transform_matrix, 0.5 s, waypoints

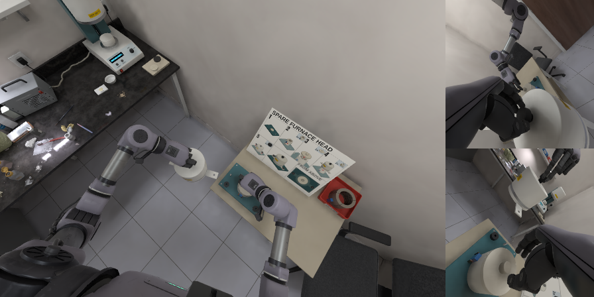R 381 -56 968, 28 -9 -96, 34 94 1, 42, tips 15 18 125, 23 75 126, 5 75 126, -11 40 66, -27 38 59. L 371 226 1087, 27 -18 -95, 22 97 -12, 23, tips 15 -27 124, 22 -66 126, 5 -65 125, -12 -43 55, -28 -40 51. Base. Camera 213 18 1781, 34 11 -93, 31 -95 0
right matrix: -0.899 0.341 0.276 0.381 0.328 0.940 -0.092 -0.056 -0.291 0.008 -0.957 0.968; gripper: 0.042; thumb: 0.015 0.018 0.125; index: 0.023 0.075 0.126; middle: 0.005 0.075 0.126; ring: -0.011 0.040 0.066; little: -0.027 0.038 0.059
left matrix: -0.938 0.221 0.266 0.371 0.177 0.968 -0.180 0.226 -0.297 -0.121 -0.947 1.087; gripper: 0.023; thumb: 0.015 -0.027 0.124; index: 0.022 -0.066 0.126; middle: 0.005 -0.065 0.125; ring: -0.012 -0.043 0.055; little: -0.028 -0.040 0.051
base: 0.000 0.000 0.000

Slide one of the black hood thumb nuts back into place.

right matrix: -0.899 0.341 0.275 0.381 0.329 0.940 -0.091 -0.056 -0.290 0.009 -0.957 0.968; ring: -0.012 0.040 0.065
left matrix: -0.938 0.221 0.266 0.371 0.177 0.968 -0.180 0.226 -0.297 -0.122 -0.947 1.088; gripper: 0.008; thumb: 0.020 -0.067 0.106; index: 0.020 -0.042 0.116; middle: 0.005 -0.047 0.116
base: 0.010 0.023 -0.139
